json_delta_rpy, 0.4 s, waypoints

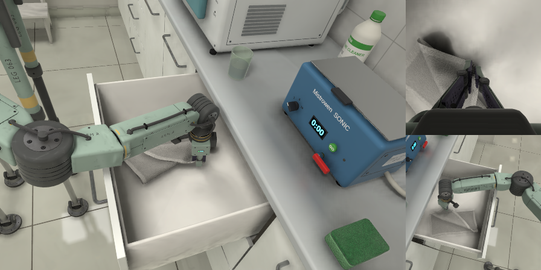R 396 610 647, -4 12 -99, 96 -29 -7, 5. Camera 859 340 1380, -58 33 -75, 34 93 14

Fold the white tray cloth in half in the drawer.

{"arm": {"position": {"x": -4.9, "y": 0.1, "z": 9.0}, "rotation": {"roll": 1.8, "pitch": 0.2, "yaw": 1.3}, "grip": 0.00}}
